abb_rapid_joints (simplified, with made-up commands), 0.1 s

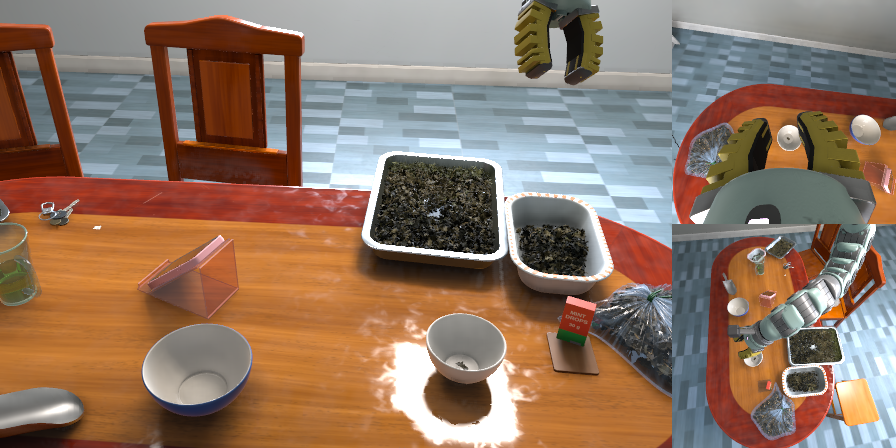R joints 54 12 -10 18 -48 -24 -154, 531 -429 462, 0 -72 -69, -96 -19 20, 31. Torso joints 965. Camera 338 -1132 736, -6 81 -58, 100 8 0
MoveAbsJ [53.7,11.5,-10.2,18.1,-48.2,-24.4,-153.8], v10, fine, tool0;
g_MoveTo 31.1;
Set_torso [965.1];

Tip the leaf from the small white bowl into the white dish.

MoveAbsJ [55.8,11.5,-12.0,18.0,-50.8,-24.2,-154.5], v100, fine, tool0;
g_MoveTo 29.5;
Set_torso [959.0];
